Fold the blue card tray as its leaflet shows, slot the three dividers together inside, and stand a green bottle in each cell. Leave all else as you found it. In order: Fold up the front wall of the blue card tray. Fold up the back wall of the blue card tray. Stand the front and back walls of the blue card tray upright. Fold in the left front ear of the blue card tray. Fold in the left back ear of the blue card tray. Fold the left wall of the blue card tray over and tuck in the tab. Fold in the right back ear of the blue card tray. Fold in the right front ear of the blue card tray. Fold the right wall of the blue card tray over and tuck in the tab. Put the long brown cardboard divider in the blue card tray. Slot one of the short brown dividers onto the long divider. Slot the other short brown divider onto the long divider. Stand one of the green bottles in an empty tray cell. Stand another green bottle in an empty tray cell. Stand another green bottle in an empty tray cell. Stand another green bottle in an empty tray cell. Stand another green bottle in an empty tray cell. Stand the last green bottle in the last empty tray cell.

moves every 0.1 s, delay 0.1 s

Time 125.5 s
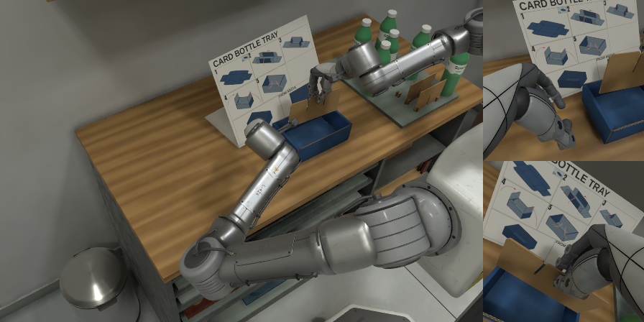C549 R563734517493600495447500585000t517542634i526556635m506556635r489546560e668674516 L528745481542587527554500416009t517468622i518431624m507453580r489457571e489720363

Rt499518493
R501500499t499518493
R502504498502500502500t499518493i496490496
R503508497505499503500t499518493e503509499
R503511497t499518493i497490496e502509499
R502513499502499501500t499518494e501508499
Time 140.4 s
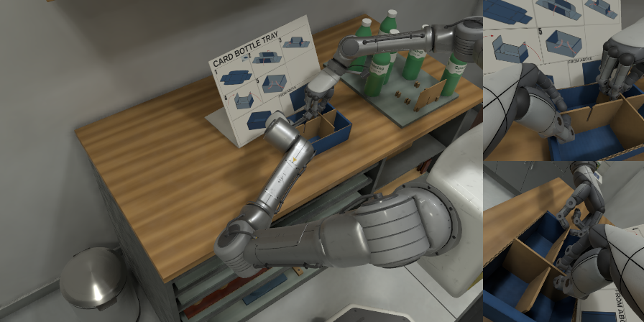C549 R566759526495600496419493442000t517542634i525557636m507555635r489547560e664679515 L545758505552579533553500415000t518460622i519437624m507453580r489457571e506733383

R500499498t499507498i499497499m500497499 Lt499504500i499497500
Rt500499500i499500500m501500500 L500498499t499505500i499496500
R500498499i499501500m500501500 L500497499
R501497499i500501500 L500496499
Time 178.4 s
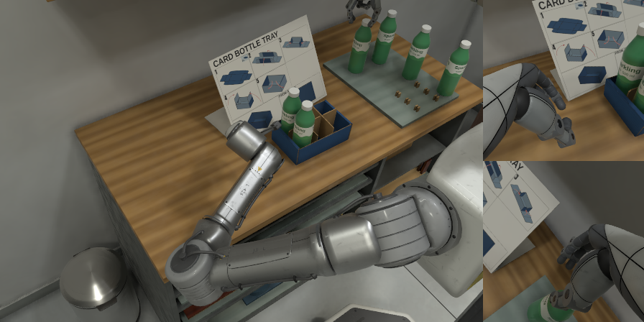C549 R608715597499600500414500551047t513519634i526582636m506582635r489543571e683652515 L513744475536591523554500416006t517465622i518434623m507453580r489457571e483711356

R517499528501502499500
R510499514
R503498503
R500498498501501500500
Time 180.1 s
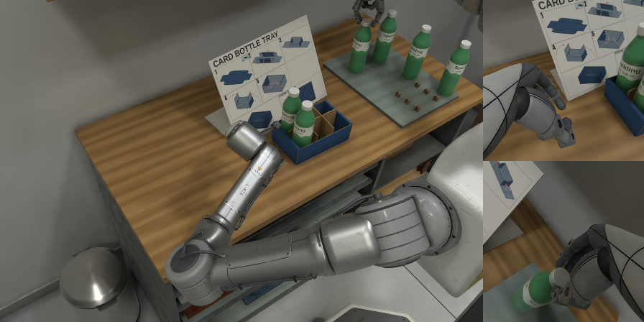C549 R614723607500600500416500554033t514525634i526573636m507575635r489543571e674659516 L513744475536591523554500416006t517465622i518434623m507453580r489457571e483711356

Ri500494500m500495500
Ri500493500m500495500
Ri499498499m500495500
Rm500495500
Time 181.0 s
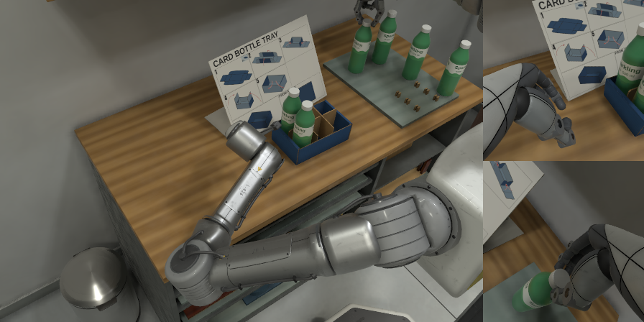C549 R614723607500600500416500554025t514525634i526566635m507566635r489543571e673659516 L513744475536591523554500416006t517465622i518434623m507453580r489457571e483711356

Rt502522494i498488496m499489495r500500497
R500498496t501518496i498489497m500491497r500500497
Rt501518496r500500497
R500498496t501518496i498490497r500500497
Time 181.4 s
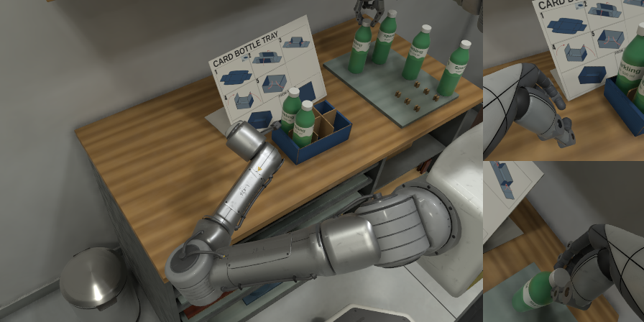C549 R614723607500600500416500554023t515526634i526566635m506565635r489544567e674659516 L513744475536591523554500416006t517465622i518434623m507453580r489457571e483711356

Rt501519495r500501497
Rt501519495m499492496r500501497
R500497498t501519495r500501497
R500490498t501519495r500501498
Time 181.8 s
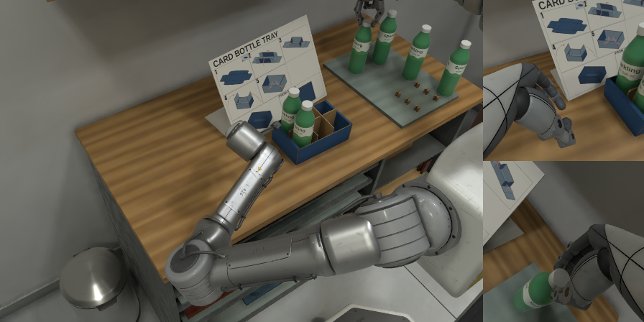C549 R614723606500600500416500554023t514525634i526565636m507565635r489544563e675659516 L513744475536591523554500416006t517465622i518434623m507453580r489457571e483711356

R500481497t501519495
R498473493t501522494i498489496m500491496r500502499
R493468487500498500500t502524493i497488495m500490495
R487469478500497500500t502527492i497486495m499489495
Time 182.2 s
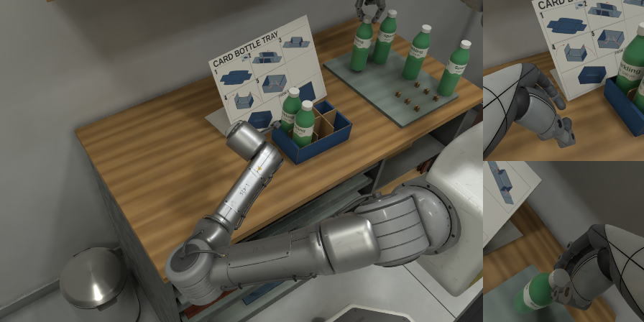C549 R614718606500600500416500554023t514525634i526565636m507565635r489546561e676656516 L513744475536591523554500416006t517465622i518433623m507453580r489457571e483711356

R480474469500496500500t502527492
R476478461500496500500t502526492e513481495
R473481456500496500500t502526493e511481495
R471483454500496501500t502526493e508485496
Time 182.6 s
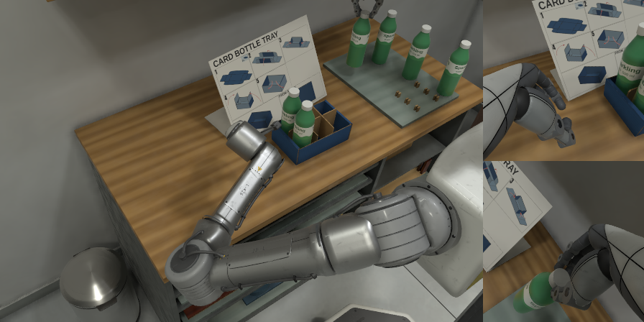C549 R606708595501600500413500550023t515526634i526566636m506565635r489547560e683648514 L513744475536591523554500416006t517465622i518434623m507453580r489457571e483711356

R470486453499495501500t501526493e503487497
R469487453499495500500t501526492e498488498
R470489453499496500500t501526492e496490499
R470490453500496500500t501526492e495491499
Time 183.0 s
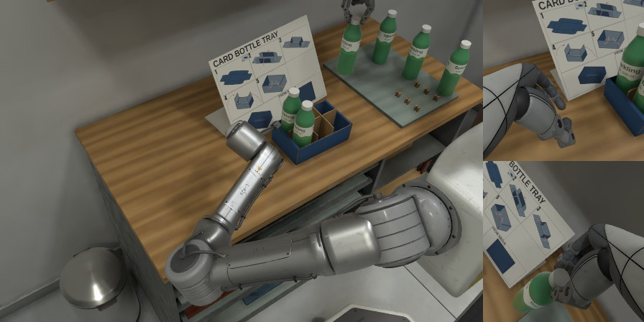C549 R594703576500600501410500544023t515526634i526566636m506565635r489547560e687641512 L513744475536591523554500416006t517465622i518434623m507453580r489457571e483711356

R470490453500495500500t501526492e492493500
R470491453499495500500t501526492e489494501
R470491453499495500500t501526492e486494502
R470493453500496500500t501526492e485495502
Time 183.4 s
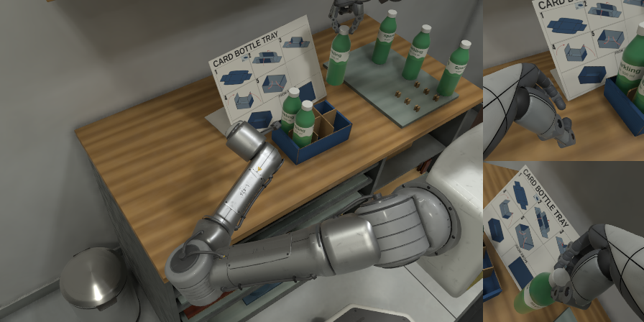C549 R581700557501600501408500539023t515526634i526566636m506565635r489547560e685638511 L513744475536591523554500416006t517465622i518434623m507453580r489457571e483711356

R470494453500496500500t501526492e482495502
R471496454499495501500t500525492e480497503
R472496457499496501500t500525492e479498503
R475499463500497500500t500525492e479500503
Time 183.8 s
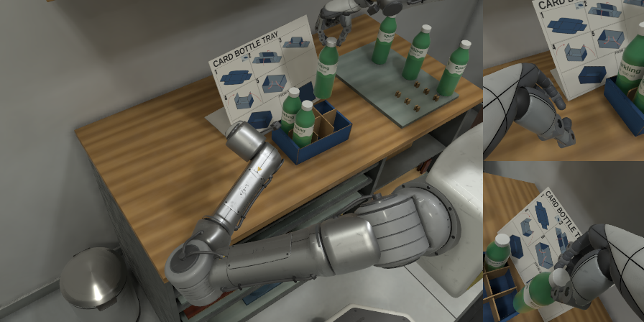C549 R569698538500600500405500533023t515526634i526566636m506565635r489547560e679635512 L513744475536591523554500416006t517465622i518434623m507453580r489457571e483711356

R478501469t500525492e478502503
R482502475t500525492e480503503
R485501481t500525492e483502502
R492500488t500525492
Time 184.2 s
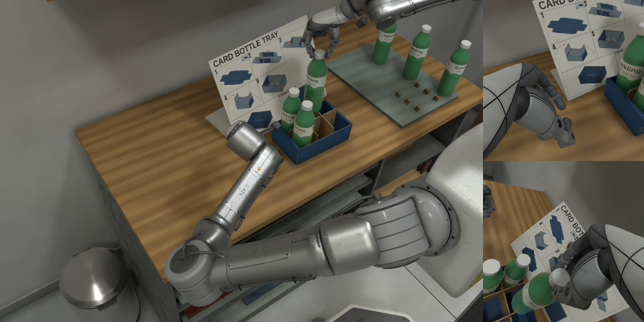C549 R559699525501600501405501530023t515526634i526566636m506565635r489547560e672635513 L513744475536591523554500416006t517465622i518434623m507453580r489457571e483711356

Rt500525492
Rt499525492
Rt499525492
Rt499525492
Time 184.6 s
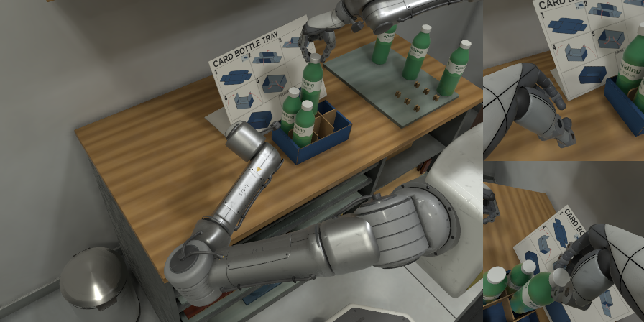C549 R557700522501600500405500530023t515526634i526566636m506565635r489547560e669635513 L513744475536591523554500416006t517465622i518433623m507453580r489457571e483711356

Rt499525492
Rt499525492
R501498500t499525492
Rt499525492
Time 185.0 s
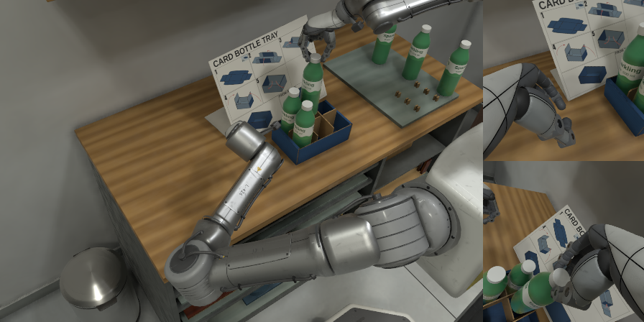C549 R557700522500600500405500530023t515526634i526566636m506565635r489547560e670635513 L513744475536591523554500416006t517465622i518434623m507453580r489457571e483711356

Rt499525492
Rt499525492
Rt498525492
R501499498t498525492
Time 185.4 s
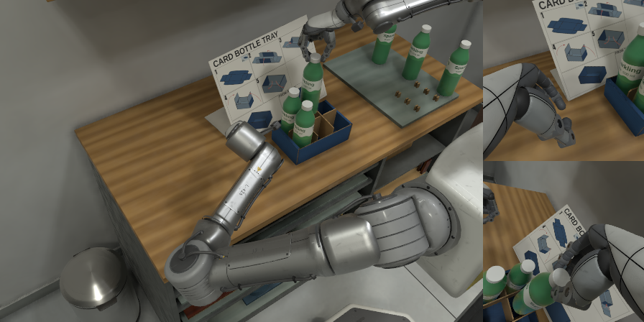C549 R557700523500600500405500530023t515526634i526566636m506565635r489547560e670636513 L513744475536591523554500416006t517465622i518434623m507453580r489457571e483711356

R500504498t498525492
R500509498499500501500t498525492
R501511498t498525492
R502513499t498525492
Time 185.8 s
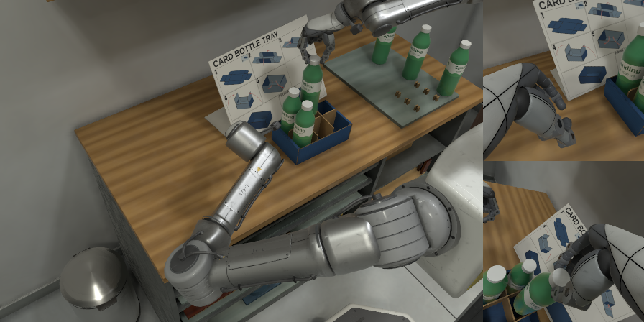C549 R556702523500600500405500530023t515526634i526566636m506565635r489547560e669637513 L513744475536591523554500416006t517465622i518434623m507453580r489457571e483711356

R503517500t498525492
R503522501499501501500t498525492
R504525502499500502500t498525492
R504527501499500502500t497525492e500518503
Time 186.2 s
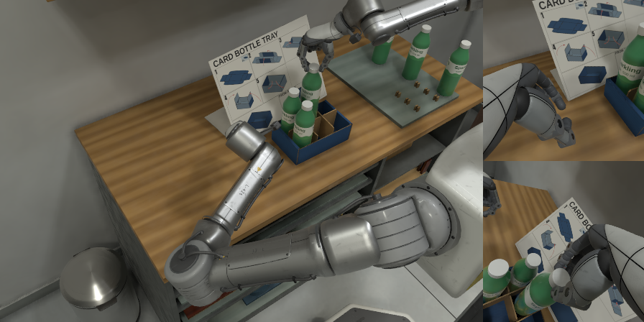C549 R557710523499600499405500531023t515526634i526566636m506565635r489547560e670642515 L513744475536591523554500416006t517465622i518434623m507453580r489457571e483711356

R504527500t497525492e498518503
R503524500499500501500t497525492e497519503
R501517499t497525492e497513502
R501511499t497525492
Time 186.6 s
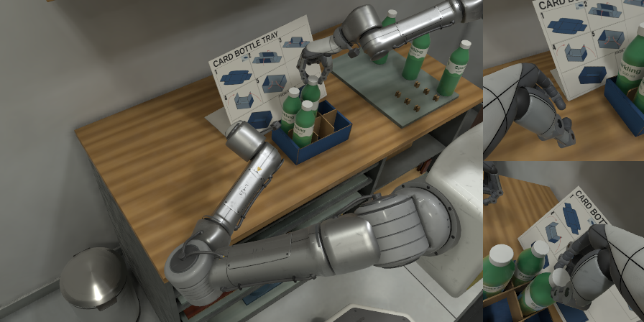C549 R558722524497600497405498530023t515526634i526566636m506565635r489547560e670650516 L513744475536591523554500416006t517465622i518434623m507453580r489457571e483711356

R501506499t497525492
R501502499t497525492
Rt497525492i497485494
Rt497525493
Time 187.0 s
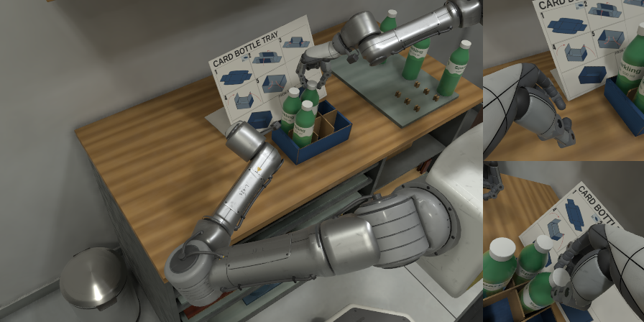C549 R558726524497600497405498530023t515526634i526566636m506565635r489547560e670653516 L513744475536591523554500416006t517465622i518434623m507453580r489457571e483711356

Rt496525493
Rt496525493m500489495
R501501499t498514496i499492497m500494497
R501499499t500502500i500499500m500499500
R501498499t500499500i500501500m500501500
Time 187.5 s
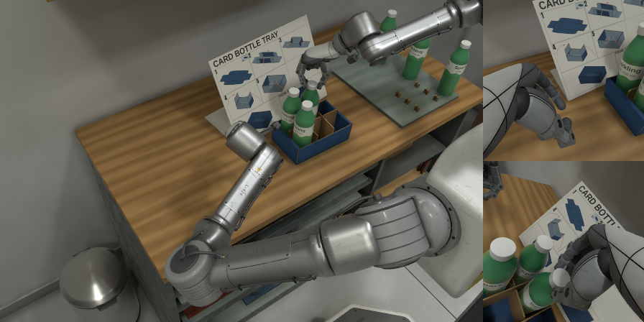C549 R558726524497600497405498530023t514525634i525566635m506565635r489547560e670653516 L513744475536591523554500416006t517465622i518434623m507453580r489457571e483711356

R501497499m500501500
R501493499i500501500m500501500
R502485499t500500499i500501500m500501500
R506477502t499496500i499504500m500504500
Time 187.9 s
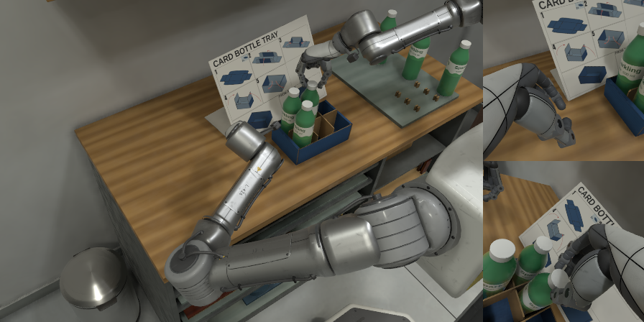C549 R558725524497600497405498531027t514524634i525568636m506566635r489547560e670652516 L513744475536591523554500416006t517465622i518433623m507453580r489457571e483711356

R514473508t499494500i499512499m500511500r500498505
R525474516t499492501i500513500m500514500
R537478524t499495500i501510500m500511500r500499506
R545484529500500499500t500499500r500499506e532483491
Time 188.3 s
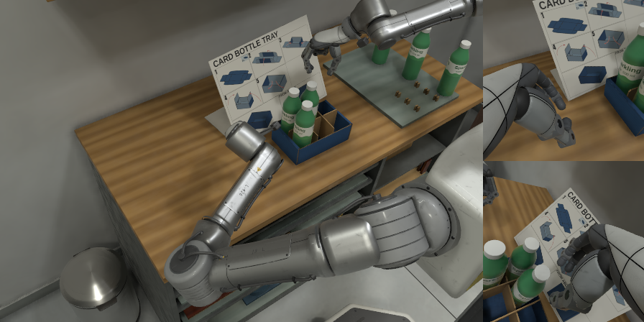C549 R565714529497600497405498530046t513517634i525580636m506579636r489545565e676645515 L513744475536590523554500416006t517465622i518434623m507453580r489457571e483711356

R548489531t500502500r500499505e532486490
R548491531t500503500r500499504e530491490
R547493530501500499500e529495490
R547494531e527497490
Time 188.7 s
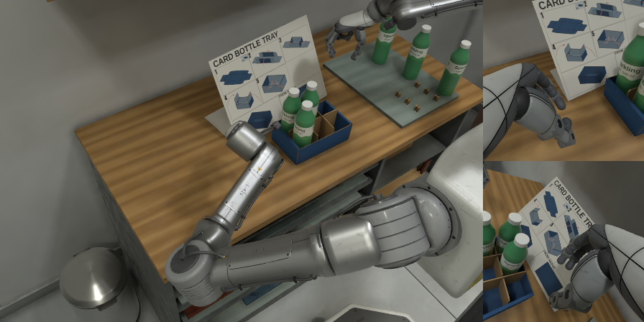C549 R584710542497600498405498530047t513518634i526582636m506582636r489544571e691640510 L513744475536591523554500416006t517465622i518434623m507453580r489457571e483711356

R548496531e523499491
R548497531
R547498530
R547499530
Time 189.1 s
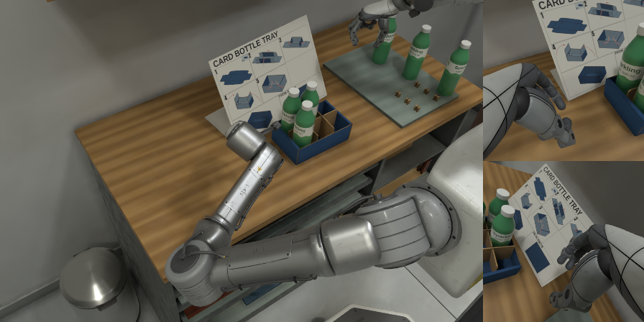C549 R604708555497600498405498530047t513519634i526582636m506582636r489544571e703639506 L513744475536591523554500416006t517465622i518433623m507453580r489457571e483711356

R547499531
R547500531501500499500e508504497
R547501531e505503498
R547502531
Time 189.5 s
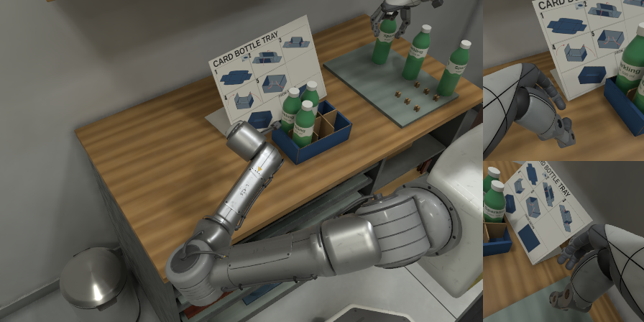C549 R624709569498600499405498530047t513519634i526582636m506582636r489544571e709641503 L513744475536591523554500416006t517465622i518434623m507453580r489457571e483711356

R547503530
R547505530500500498500
R547506530
R545508530
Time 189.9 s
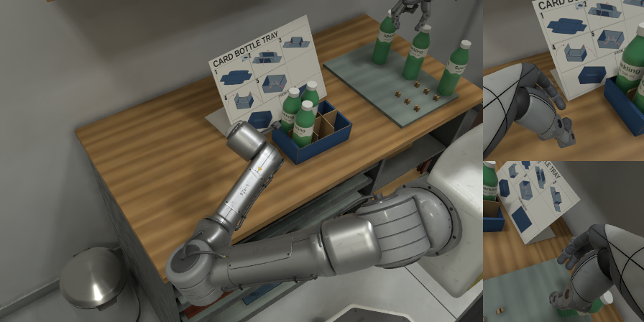C549 R643711582499600499405499530047t513519634i526582636m506582636r489544571e711644502 L513744475536591523554500416006t517465622i518434623m507453580r489457571e483711356

R544509529501501499500e486514510
R539510525e482513511
R532508520
R521506512
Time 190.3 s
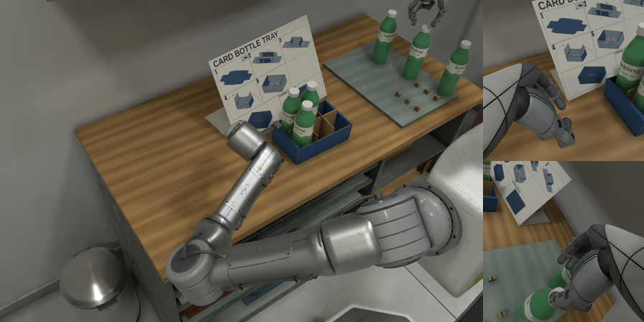C549 R661715594499600499405499531047t513519634i526582636m506582636r489544571e707650506 L513744475536591523554500416006t517465622i518434623m507453580r489457571e483711356

R509502505
hold
hold
hold
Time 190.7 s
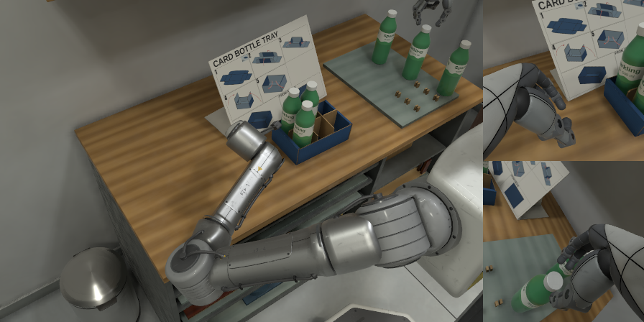C549 R665717597499600499405500531047t513519634i526582636m506582636r489544571e704653508 L513744475536591523554500416006t517465622i518434623m507453580r489457571e483711356

hold
hold
R498498498
hold
hold
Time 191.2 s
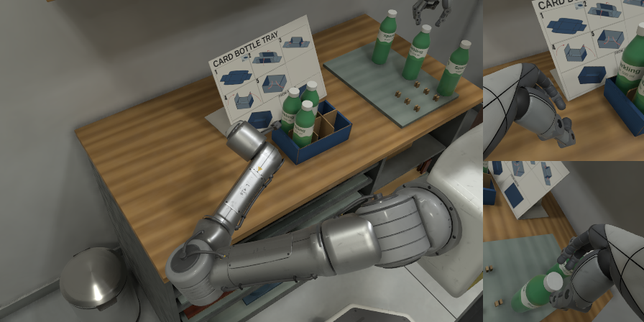C549 R665716597500600499405500531047t513519634i526582636m506582636r489544571e704653508 L513744475536591523554500416006t517465622i518433623m507453580r489457571e483711356

hold
R499508498501500500500t500501500i500498500m501498500
R499517498t501505500i500494500m501495500
R499517499m500495500
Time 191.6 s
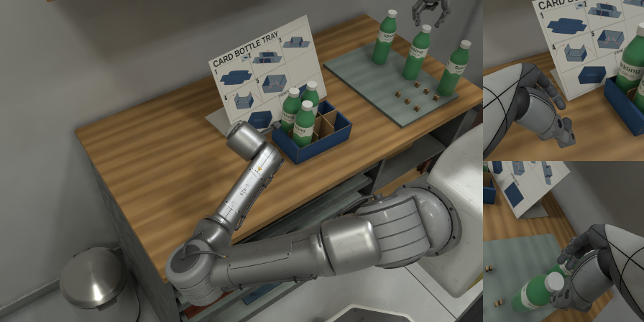C549 R664719597500600500405500531045t513519634i526581636m507581636r489544571e704653508 L513744475536591523554500416006t517465622i518434623m507453580r489457571e483711356

R499509499t501504500i500494500m500495500
R500503498t501504500i500494500m500495500
Ri500494500m500495500
Rt501504500i500494500m500494500
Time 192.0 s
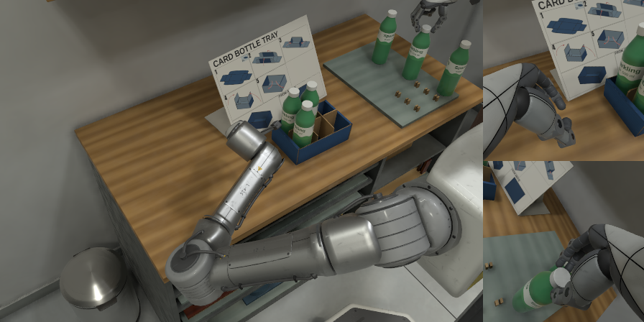C549 R664723597500600500405500531032t514525634i526573636m507574636r489544571e703656508 L513744475536591523554500416006t517465622i518434623m507453580r489457571e483711356

Rt501504500i500494500m500494500
Rt500499500i500494500m500494500
Rt500499500i500499500m500494500
Rt501507499i499496499m500498499
Rt502519496i499493497m500495497r500500497
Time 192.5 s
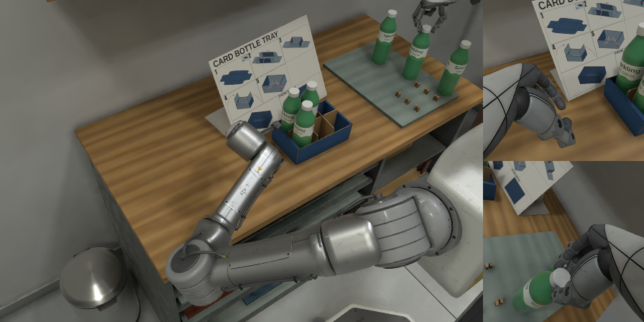C549 R664723597500600500405500531027t514524634i526568636m507567636r489544571e703656508 L513744475536591523554500416006t517465622i518434623m507453580r489457571e483711356

Rt502523494i499491497m499494496
Rt502520495r500500497
R499497498t502520495i498489497m499491497r500500497
R499488498t502520495r500500497
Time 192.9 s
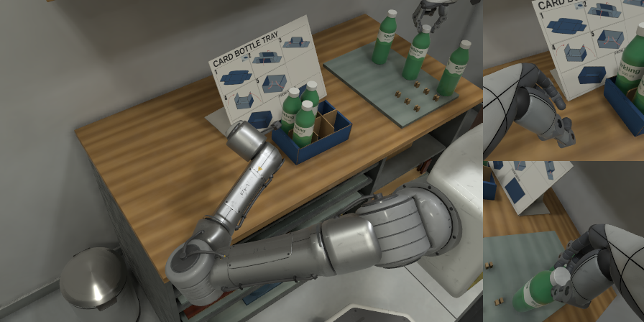C549 R664723597500600500405500531023t515528634i526568636m506568635r489544568e704656508 L513744475536591523554500416006t517465622i518434623m507453580r489457571e483711356

R498479496t502521494i498488496m500490496r500500497
R494472490t502523493i497487495m500489495r500501497
R489469481t502525492i497485495m500488494r500501497e512479492
R481471471t502527491r500501497
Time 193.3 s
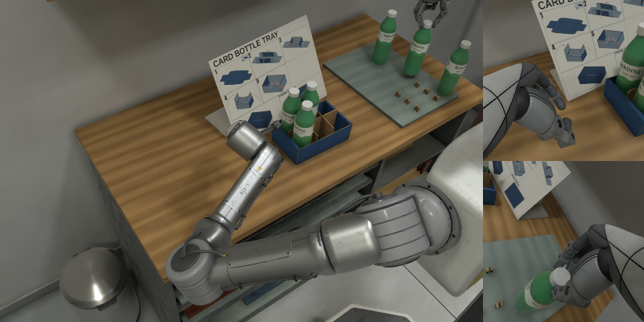C549 R663716596500600500405500531023t515528634i526567636m507567635r489544564e706653507 L513744475536591523554500416006t517465622i518433623m507453580r489457571e483711356

R475476462500499500500t502527491r500501497
R469482456t502527492
R466484454t502526492r500501499
R465486453t502526492
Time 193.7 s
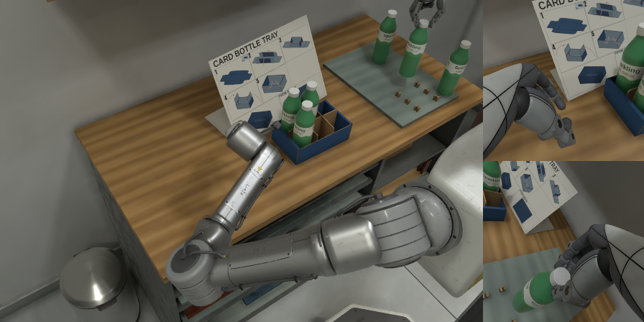C549 R652708580500600501405500530023t515528634i526568636m507567635r489546561e716643499 L513744475536591523554500416006t517465622i518434623m507453580r489457571e483711356

R465487453t502527491
R464488454t502527491e506489492
R462489453t502527491
R462490454t502526491
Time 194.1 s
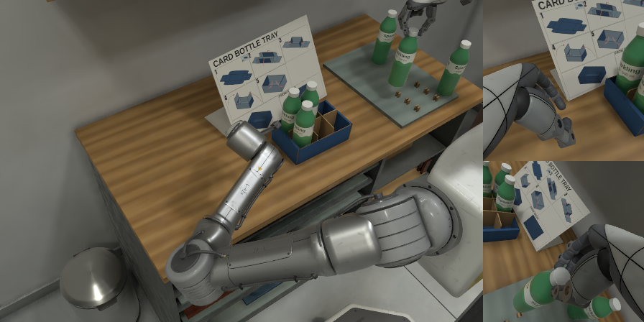C549 R637704561500600501405500530023t515528634i526567636m507567635r489546561e722638494 L513744475536591523554500416006t517465622i518434623m507453580r489457571e483711356

R462492454t502526492
R461492456t502526492
R460492456t502526492
R459493457t502526491e484497511
